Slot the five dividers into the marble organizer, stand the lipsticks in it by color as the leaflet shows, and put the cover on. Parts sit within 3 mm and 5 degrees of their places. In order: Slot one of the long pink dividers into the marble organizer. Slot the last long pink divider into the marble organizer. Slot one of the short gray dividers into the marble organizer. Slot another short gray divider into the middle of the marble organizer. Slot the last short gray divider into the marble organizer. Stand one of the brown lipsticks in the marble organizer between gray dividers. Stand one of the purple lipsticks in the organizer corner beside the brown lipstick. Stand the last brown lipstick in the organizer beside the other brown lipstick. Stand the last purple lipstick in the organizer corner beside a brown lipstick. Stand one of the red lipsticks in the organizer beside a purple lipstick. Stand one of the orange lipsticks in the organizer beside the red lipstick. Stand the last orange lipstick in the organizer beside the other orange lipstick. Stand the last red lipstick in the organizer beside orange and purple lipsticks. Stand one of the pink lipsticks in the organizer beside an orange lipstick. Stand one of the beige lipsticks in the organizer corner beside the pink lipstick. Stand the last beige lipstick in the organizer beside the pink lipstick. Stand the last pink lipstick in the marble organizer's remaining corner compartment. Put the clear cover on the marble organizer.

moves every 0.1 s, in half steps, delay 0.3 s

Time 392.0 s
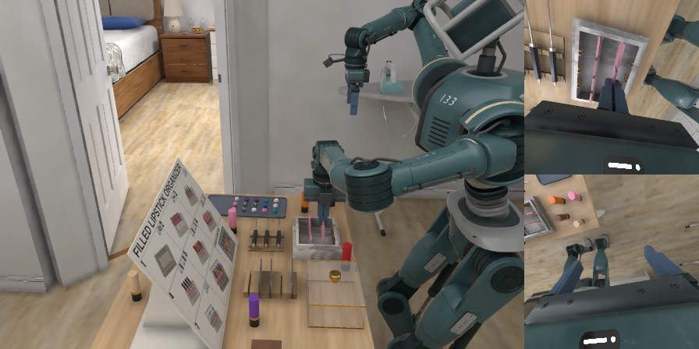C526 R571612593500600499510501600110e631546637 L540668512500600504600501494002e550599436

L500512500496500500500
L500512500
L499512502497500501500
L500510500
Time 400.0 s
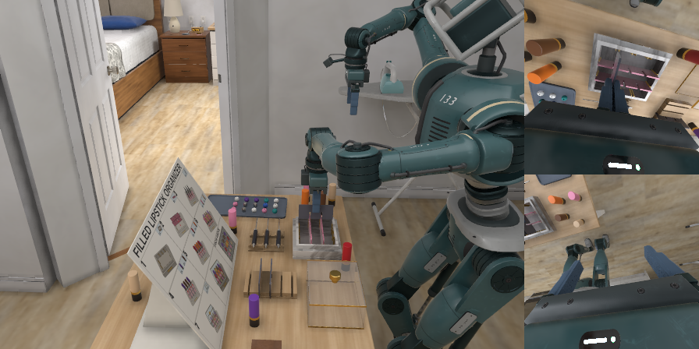C526 R571612593500600499510501600110e631546637 L536663520500600500494500400002e547595447

L500510500500500496500
L500510500500500496500
L500510500
L500510500
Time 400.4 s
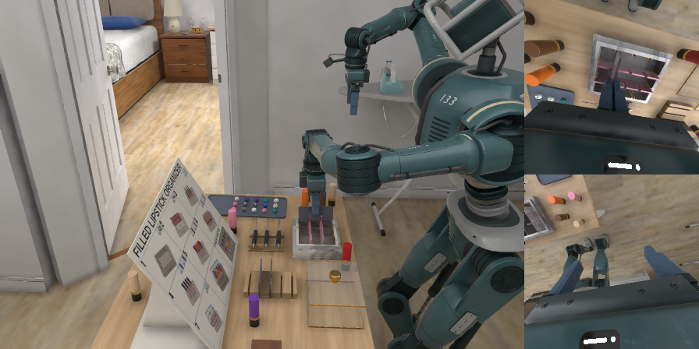C526 R571612593500600499510501600110e631546637 L536665520503600500494500400002e547597447

L498510499
L498508499
L500508500
L500510500501500503500
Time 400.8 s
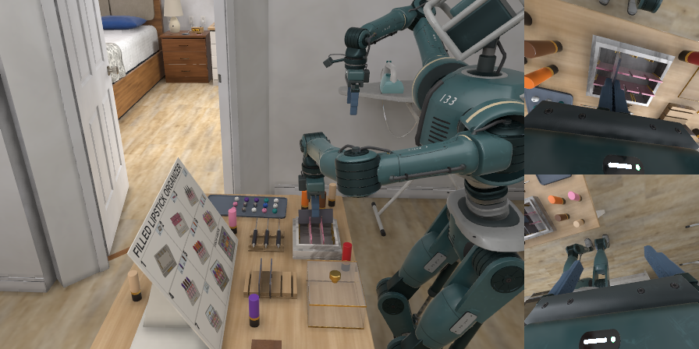C526 R571612593500600499510501600110e631546637 L536667520505600500494500400002e547598448

L500512500500500504500
L500512500500500506500
L502512501500500506500
L500512500
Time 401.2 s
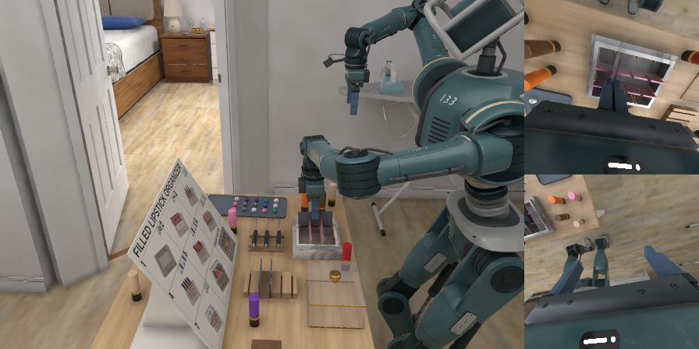C526 R571612593500600499510501600110e631546637 L536669520505600500494500400002e547599448

L500512500501500503500
L500510500
L500510500
L500510500
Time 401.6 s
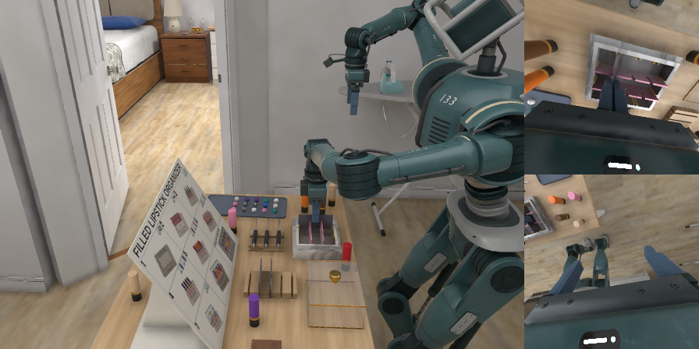C526 R571612593500600499510501600110e631546637 L536672520501600500494500400002e547600448

L500510500
L500510500
L500510500
hold
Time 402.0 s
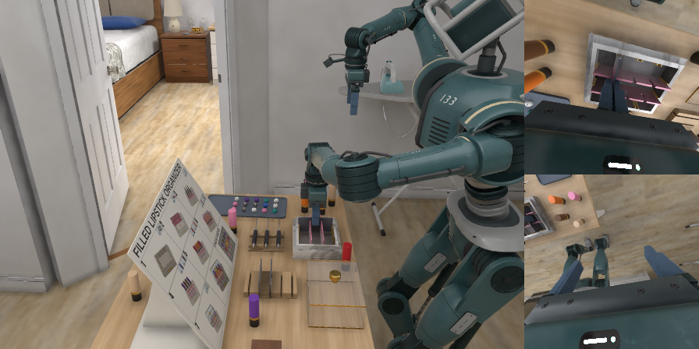C526 R571612593500600499510501600110e631546637 L536674520500600500494500400002e547601448

hold
L500500500500500500514
hold
hold
